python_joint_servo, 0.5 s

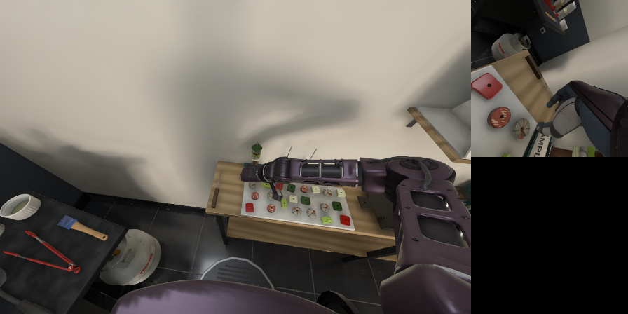R joints 76 35 -113 106 48 -24 -5, 455 1 80, 37 2 -93, -2 100 2, 19, tips 13 17 105, 13 62 105, 6 37 62, -8 34 55, -18 33 50. Torso joints 774. Base. Head 8 52. Camera 126 8 648, 61 9 -79, 14 -99 0
arm.servo_j([1.328, 0.614, -1.964, 1.845, 0.839, -0.418, -0.080])
arm.gripper.move(0.019)
arm.move_thumb(0.013, 0.017, 0.105)
arm.move_index(0.013, 0.062, 0.105)
arm.move_middle(0.006, 0.037, 0.062)
arm.move_ring(-0.008, 0.034, 0.055)
arm.move_little(-0.018, 0.033, 0.050)
torso.move(0.774)
base.move(0.000, 0.000, 0.000)
head.move(0.140, 0.906)

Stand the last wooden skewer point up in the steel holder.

arm.servo_j([1.345, 0.258, -2.007, 1.476, 1.775, -0.453, -0.557])
arm.move_thumb(0.013, 0.018, 0.105)
arm.move_index(0.013, 0.061, 0.105)
